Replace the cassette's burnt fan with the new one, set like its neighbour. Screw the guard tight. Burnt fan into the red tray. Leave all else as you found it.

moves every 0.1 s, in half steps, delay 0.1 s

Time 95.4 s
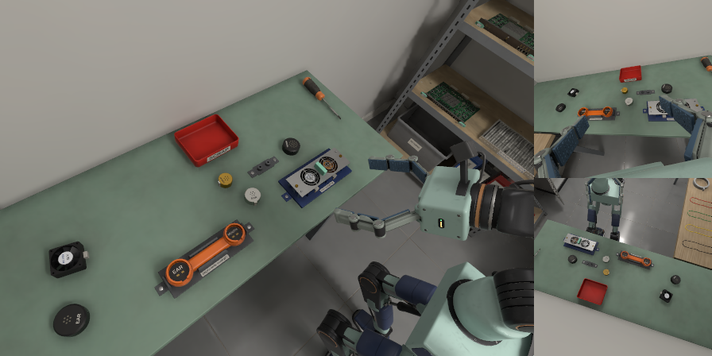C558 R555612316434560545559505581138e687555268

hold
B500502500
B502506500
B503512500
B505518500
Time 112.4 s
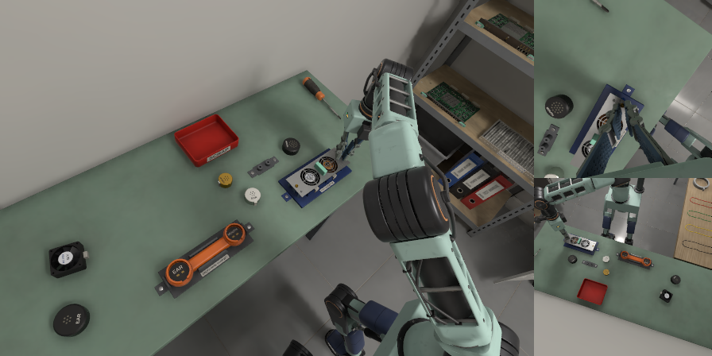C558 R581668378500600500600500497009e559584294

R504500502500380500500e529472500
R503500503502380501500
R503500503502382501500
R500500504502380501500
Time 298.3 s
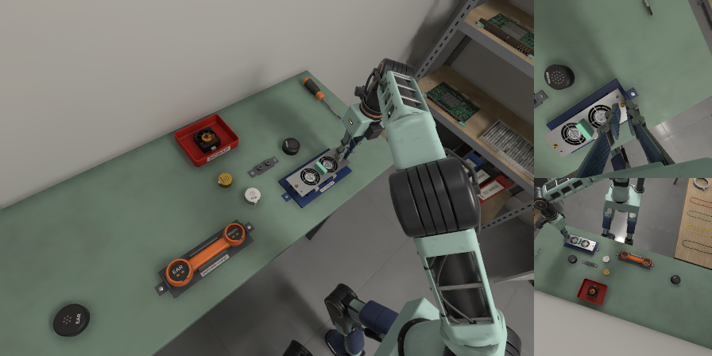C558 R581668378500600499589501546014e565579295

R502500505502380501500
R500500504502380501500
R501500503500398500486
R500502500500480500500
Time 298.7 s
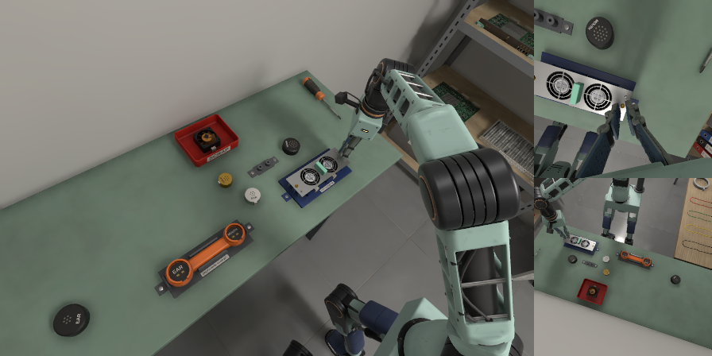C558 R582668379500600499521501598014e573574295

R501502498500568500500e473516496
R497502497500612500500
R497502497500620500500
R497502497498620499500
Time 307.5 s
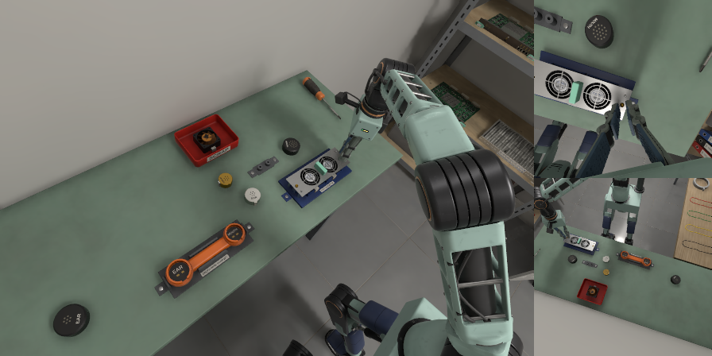C558 R582668379500600499520501598015e572575295

R497502497500570500500
R497502497500612500500
R497502497500620500500
R496502498500620500500
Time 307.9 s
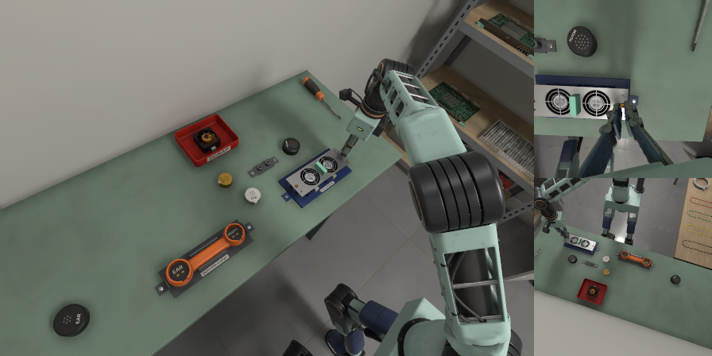C558 R582668378500600499563501578008e570576295

R496500498500616500500
R496500500500584500500
R497500501500552500500
R497500501500528500500
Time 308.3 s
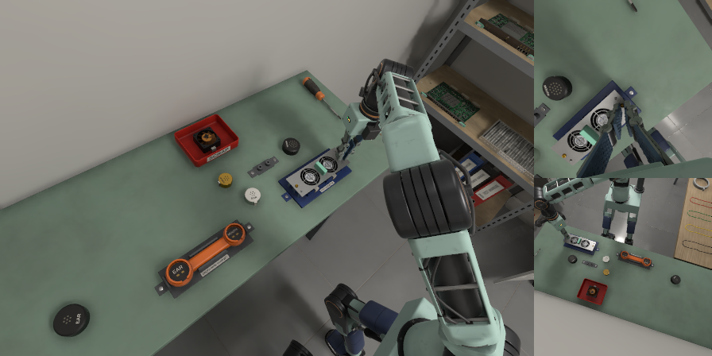C558 R581668378500600499599500517008e563580294

R499500502500516500500
R499500502500508500500
hold
hold
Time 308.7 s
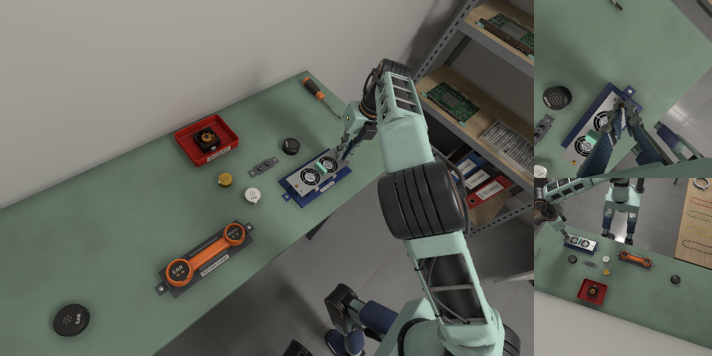C558 R581668378500600499600500505008e562582294

R499500502500516500500
R499500502500530500500
R499500502500530500500e487512500
R499500502500524500500
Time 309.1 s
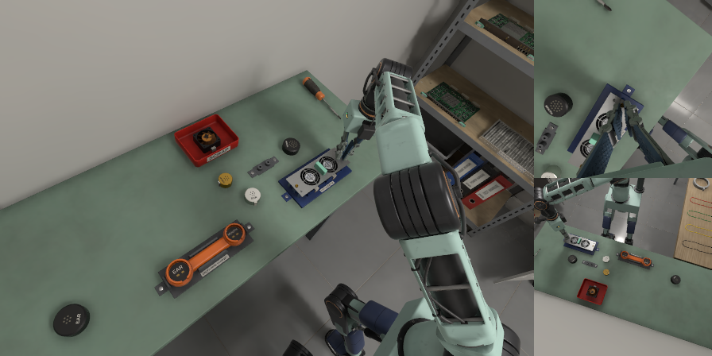C558 R581668378500600499600500491008e561583295

R499500502500516500500
R500500500500512500500
hold
hold
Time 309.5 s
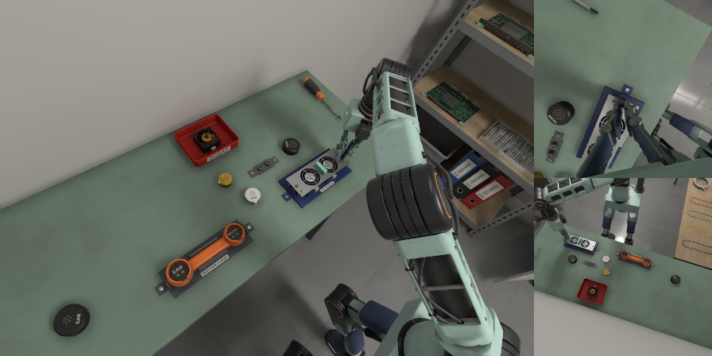C558 R581668378500600499598500479008e560584295

R502500501502450501510
R504500502502400501507
R504500500500382500500
R504502502500382500500
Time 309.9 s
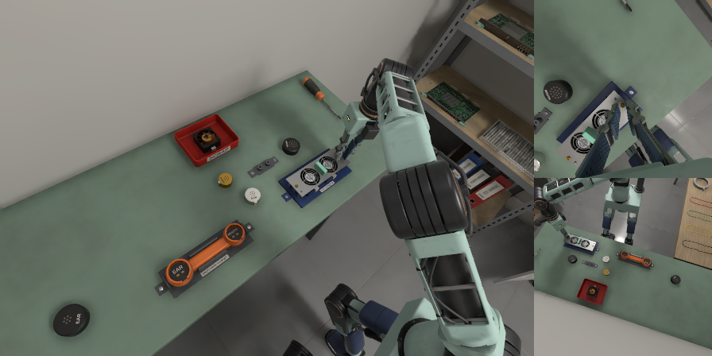C558 R581668378500600499597501526015e563581294

R503502503500382500500
R503502503500380500500
R503500503502380501500
R501502503502396501485
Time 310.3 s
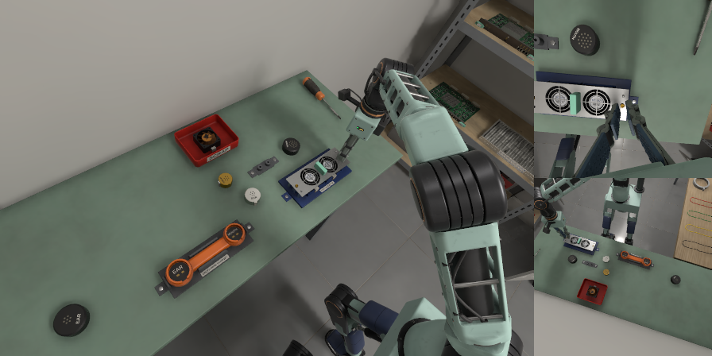C558 R582668379500600499540501592015e570575295

R500502500500480500500
R501502498498568499500e474518499
R500502496498612499500
R497502497500622500500
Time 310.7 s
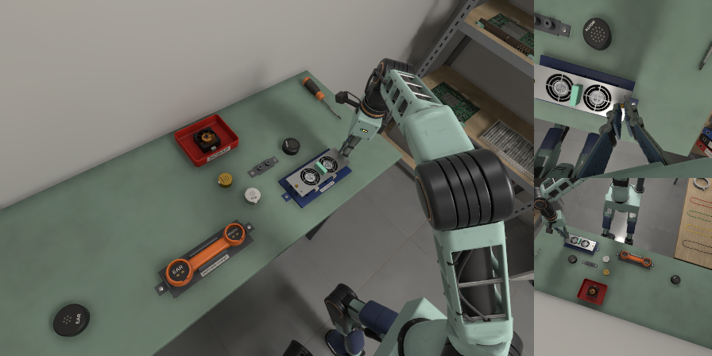C558 R582668379500600499544501590008e572574295

R497502497500622500500
R497502497498618499500
R496502498498586499500
R498502499500554500500
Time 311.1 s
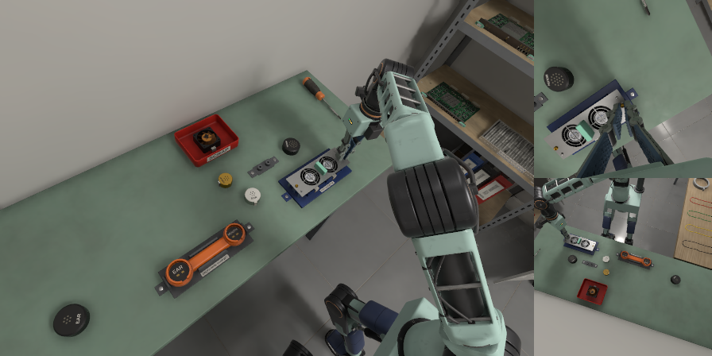C558 R581668378499600499596501527008e564580295

R498502499500530500500
R498502499500518500500
hold
hold
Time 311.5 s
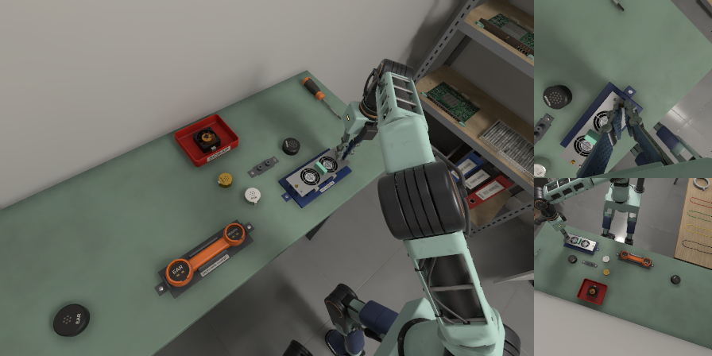C558 R581668378500600500600500506008e562581294

R500500500498518499500
R498500499498532499500
R498502499500532500500
R499502502500524500500
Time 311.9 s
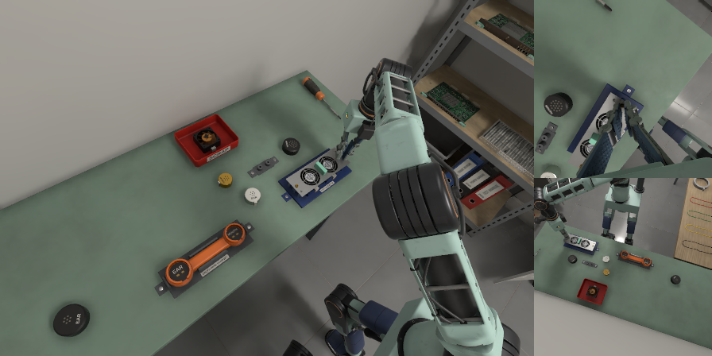C558 R581668378500600499600500491008e561583295

R499502502500518500500
R500502500500512500500
R500502500500506500500
hold
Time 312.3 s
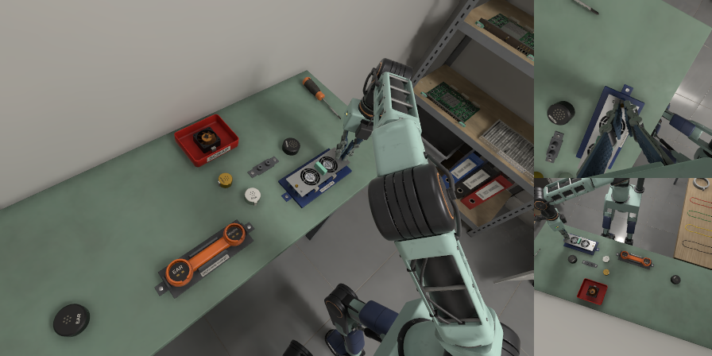C558 R581668378500600499598500480008e560584295

hold
R502500501500450500510
R504500500500402500507
R504500502500382500500e529474500
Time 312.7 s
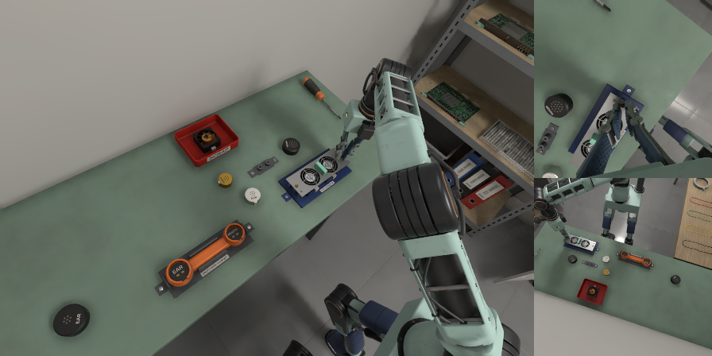C558 R581668378500600499600500504014e561583295

R503502503500382500500
R503502503502380501500
R504502502500382500500
R505502504500380500500
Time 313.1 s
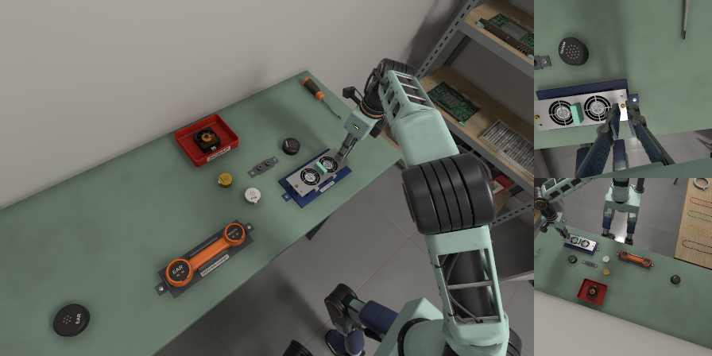C558 R581668378500600500560501580015e568577295

R502502505500390500485
R499504502500430500500
R498506499500474500500
R498512499
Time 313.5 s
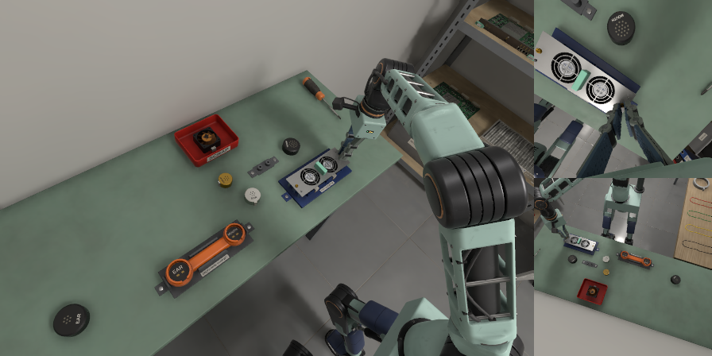C558 R582668379500600499500501600009e574573296

R498518499
R498526499500500500500
R498532499498508499500
R498534499498550499500
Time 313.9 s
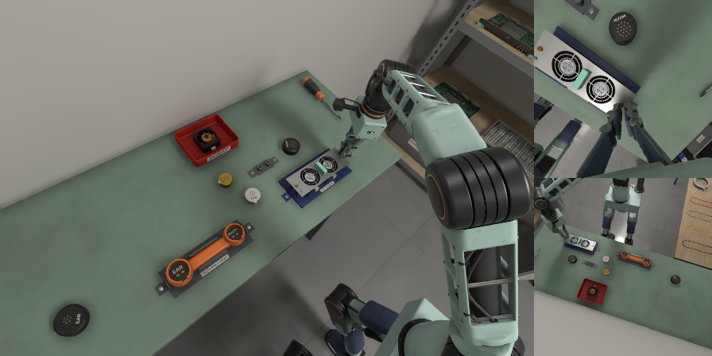C558 R582669379500600500499500600008e575573296

R497534497497596501500
R495534496498620499500
R493536497498624499500e451538497
R492534498498626499500e450540499
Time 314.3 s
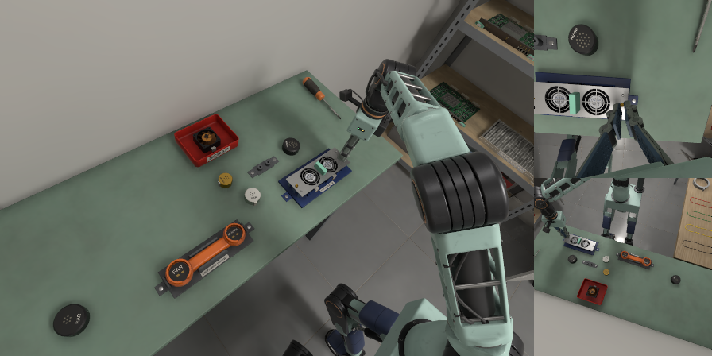C558 R582668378500600500562501579008e570576296

R493536501498624499500e455540501
R493534501500624500500e459540503
R495534502499616502500e461540504
R497534501497576501500e473530505
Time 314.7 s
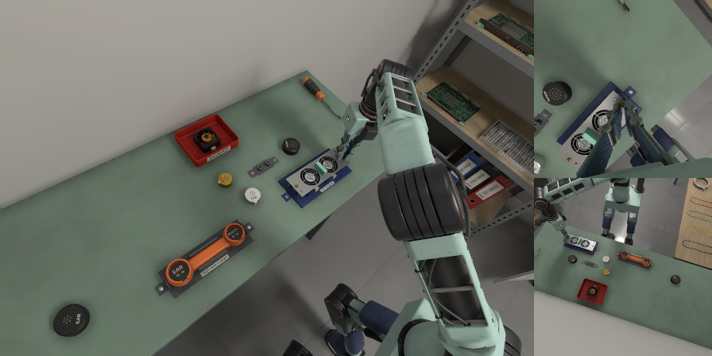C558 R581668378500600500600500502008e562582295

R497534501498530499500
hold
hold
R500520500498502499510
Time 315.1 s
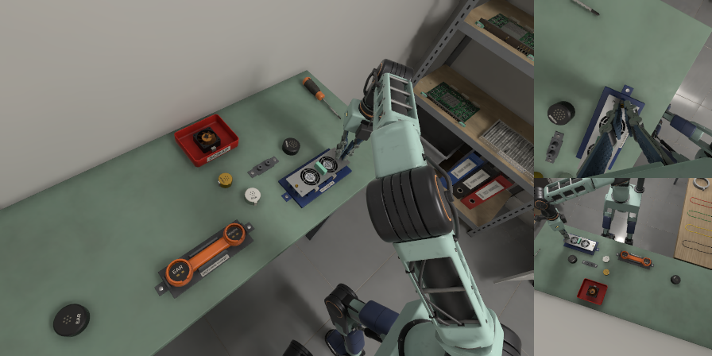C558 R581669378499600500598501480008e559585295

R500508500498502499507
R500500500
R498496499
hold
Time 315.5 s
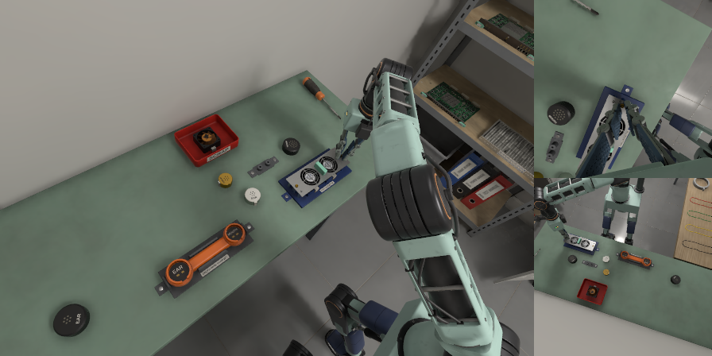C558 R581668378500600499598500480014e560584295

R500496500
hold
hold
R500492500
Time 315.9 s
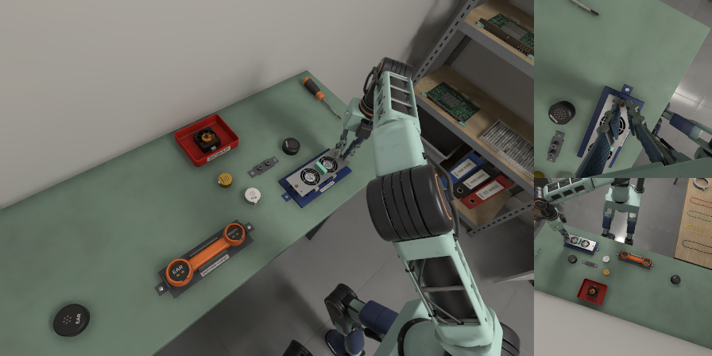C558 R581668378500600499598500479015e560584294

R500478500502498501500
R494460493509488500500
R489448486521476497500
R484450477532464497500
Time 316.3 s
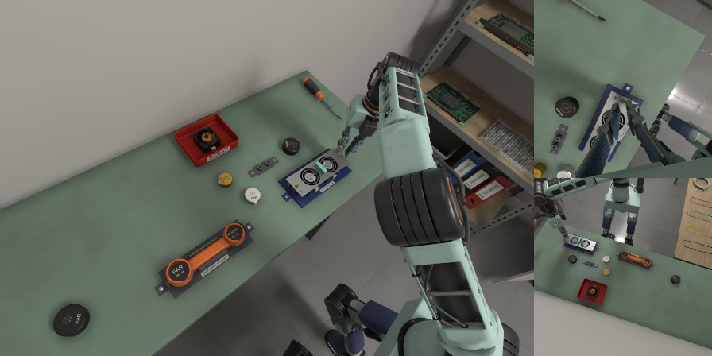C558 R580661377500600504599501486015e560581291

R479462473539456501540
R479474473543452502540
R479480470543452507540
R478482470543452511540
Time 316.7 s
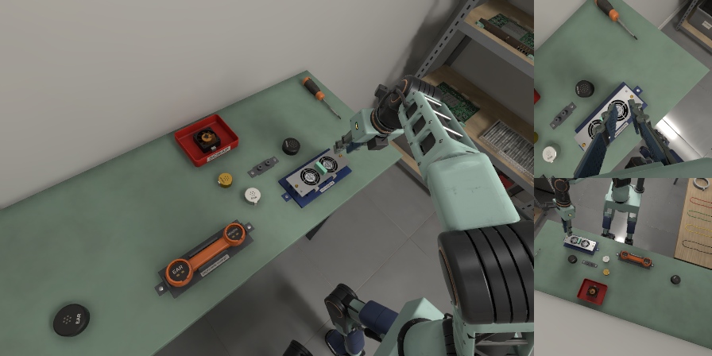C558 R575654372492594534598501520032e565566267

R478484472542452515540e645432439
R479488473534456516540e639450467
R480492476528460515540e612470486
R485496480523468513540e571486495
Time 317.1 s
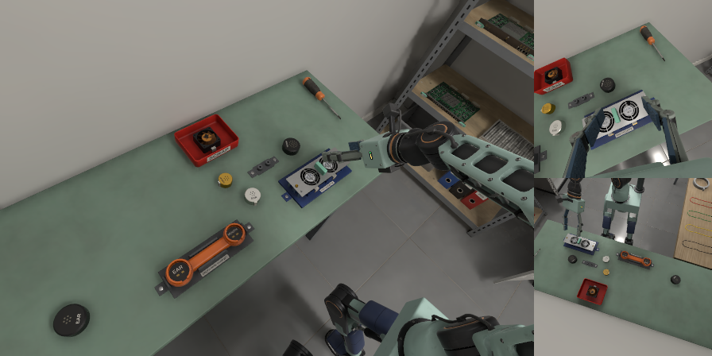C558 R571650365468579552586501552089e593552253

R491496487516478509540e533496500
R494494495508488506528
hold
R498500499
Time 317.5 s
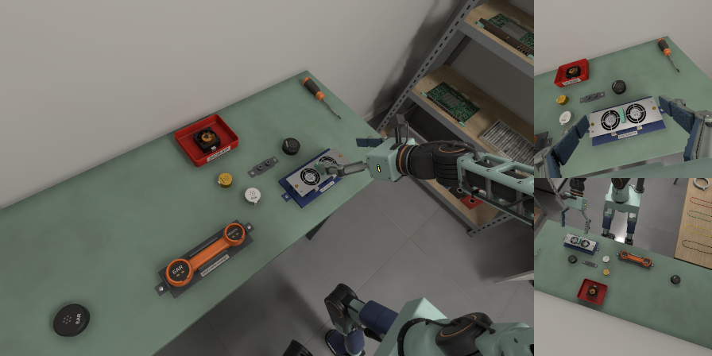C558 R569649363455571555578501563138e603550252

hold
hold
hold
hold
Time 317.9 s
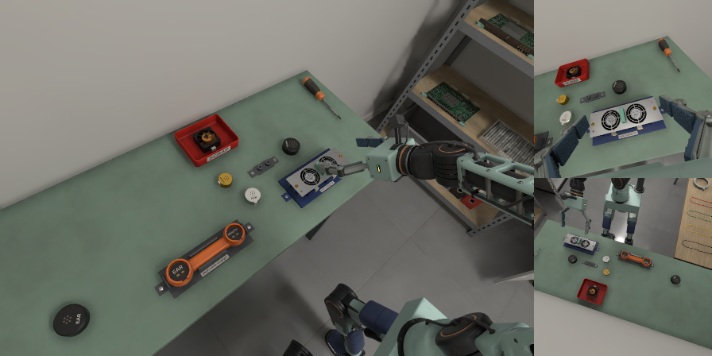C558 R569649363455571554578501563138e603550252

hold
hold
hold
hold
